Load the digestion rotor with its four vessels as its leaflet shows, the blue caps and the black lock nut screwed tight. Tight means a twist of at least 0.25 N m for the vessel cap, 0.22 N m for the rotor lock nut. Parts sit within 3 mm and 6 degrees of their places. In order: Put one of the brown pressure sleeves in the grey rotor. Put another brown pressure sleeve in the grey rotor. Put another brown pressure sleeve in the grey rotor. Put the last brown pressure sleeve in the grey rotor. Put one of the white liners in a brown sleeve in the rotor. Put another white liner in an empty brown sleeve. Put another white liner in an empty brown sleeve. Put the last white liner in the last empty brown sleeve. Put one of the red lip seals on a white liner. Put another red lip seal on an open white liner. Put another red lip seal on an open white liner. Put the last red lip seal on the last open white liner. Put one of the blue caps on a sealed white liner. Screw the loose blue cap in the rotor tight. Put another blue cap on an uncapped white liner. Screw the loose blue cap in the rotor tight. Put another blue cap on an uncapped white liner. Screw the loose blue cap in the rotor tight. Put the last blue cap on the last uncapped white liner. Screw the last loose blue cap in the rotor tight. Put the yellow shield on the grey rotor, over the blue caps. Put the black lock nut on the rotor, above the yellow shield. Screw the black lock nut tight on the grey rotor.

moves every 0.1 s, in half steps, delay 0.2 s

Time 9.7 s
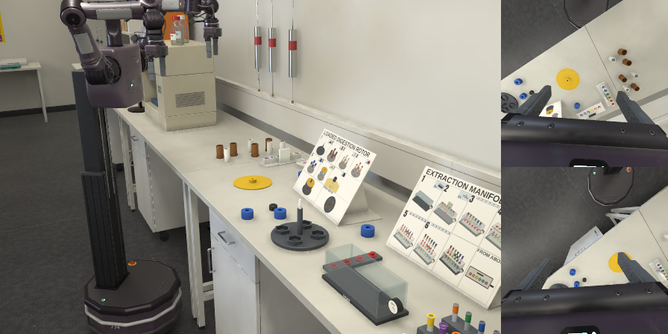C519 R404569754500600499520500598110e329505752 L455558838500600499520501598110e387502882

B491537486
B493526491
B496513496
B500507497
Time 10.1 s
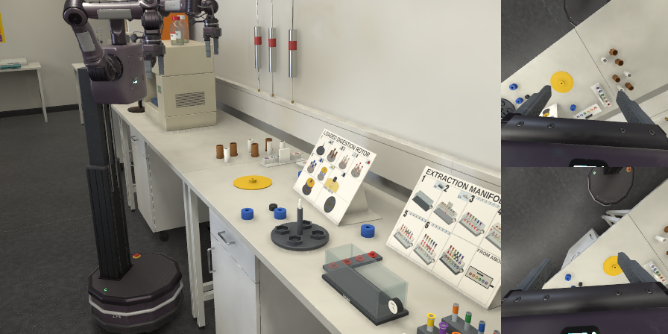C519 R402570764500600500524500597110e325505769 L455559846500600500524500597110e388503895

B503513495
B506526491
B510538487
B512548484
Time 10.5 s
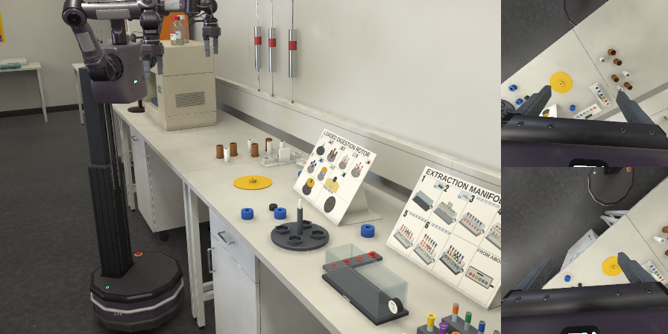C519 R401571767500600501526499597110e326505776 L456559847500600501526499596110e391503901

B513555482
B514558481
B514556481
B512551483
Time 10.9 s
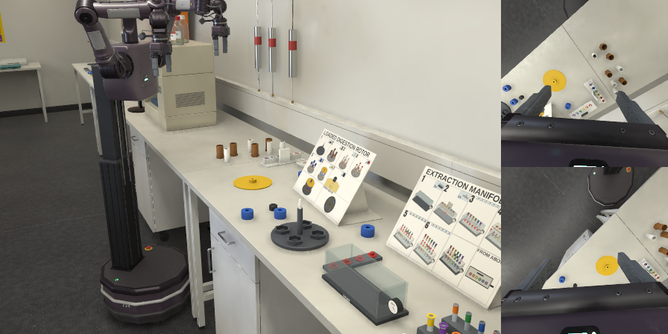C519 R409570790500600500531501595110e332505797 L469559867500600499531501595110e404502919

B510543485
B508533488
B505521492
hold
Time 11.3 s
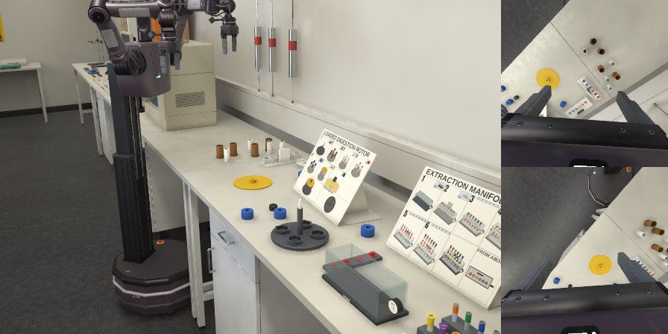C519 R413570800500600500535500594110e338505814 L476559875500600500535500594110e415503932

hold
hold
hold
hold
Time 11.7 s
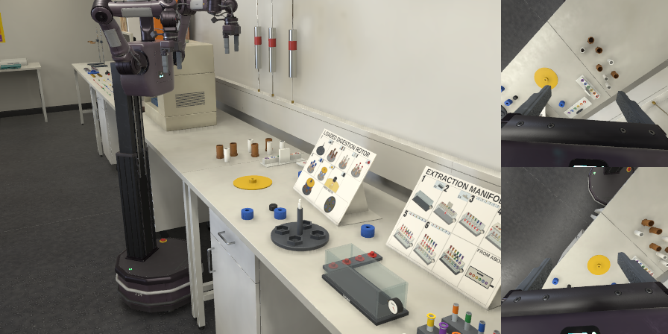C519 R413570801500600500535500594110e338505816 L475559875500600500536500593110e416503934

hold
hold
hold
hold
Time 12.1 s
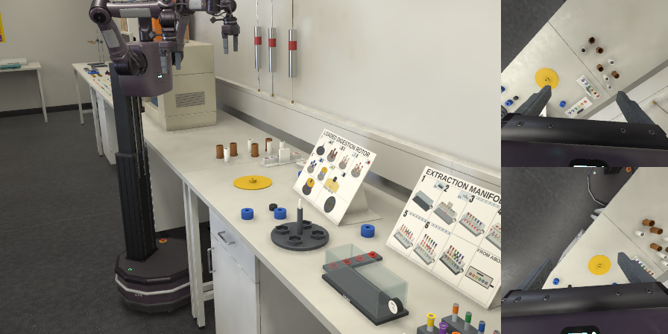C519 R413570801500600500535500594110e339505816 L476559876500600500536500593110e416503934

hold
L493520508500502500460
L492546520500506500460e539506529
L492570533500508500460e564512551
